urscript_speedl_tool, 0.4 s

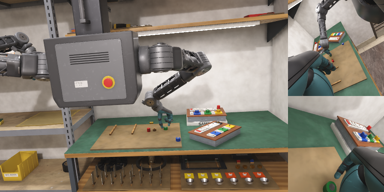R 95 499 1422, 1 100 0, 83 -1 55, 23, tips 15 21 124, 15 73 126, 7 43 74, -10 40 67. L -538 119 1257, -1 100 2, -100 -1 -6, 96, tips 15 12 123, 21 -106 124, 4 -106 125, -13 -107 122. Base. Camera 538, -2 21 98, 100 8 0

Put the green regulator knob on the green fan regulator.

speedl(in_tool([0.001, -0.002, 0.021, 0.00, 0.00, 0.00]), a=5) # right
rq_move(198) # right
set_thumb([-0.001, 0.008, -0.001]) # right
set_index([0.000, -0.008, 0.000]) # right
set_middle([0.000, 0.000, 0.000]) # right
set_ring([0.000, 0.000, 0.000]) # right
speedl(in_tool([0.000, 0.001, 0.000, 0.00, 0.00, 0.00]), a=5) # left
rq_move(0) # left
set_thumb([0.000, 0.000, 0.000]) # left
set_index([0.000, 0.000, 0.000]) # left
set_middle([0.000, 0.000, 0.000]) # left
set_ring([0.000, 0.000, 0.000]) # left
set_base([0.000, 0.000, 0.000])
